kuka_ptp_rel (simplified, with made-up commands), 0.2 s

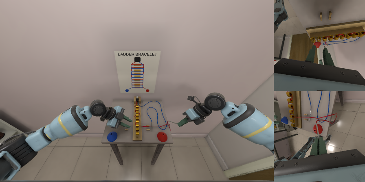R joints 52 57 -40 111 87 -84 20, 414 -249 141, -1 45 -89, 35 -83 -43, 3. L joints 60 37 -60 105 84 -61 120, 431 47 117, 0 -71 -71, 94 -25 24, 25. Torso joints 487. Base. Head 0 40. Camera 138 0 620, 77 0 -64, 0 -100 0

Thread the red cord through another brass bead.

R: PTP_REL {A1 -2.46, A2 -5.07, A3 -0.04, A4 0.41, A5 0.70, A6 4.87, A7 10.74}
R: GRIP(0.4)
L: PTP_REL {A1 2.10, A2 -3.57, A3 -2.41, A4 -1.01, A5 -2.10, A6 0.56, A7 -4.59}
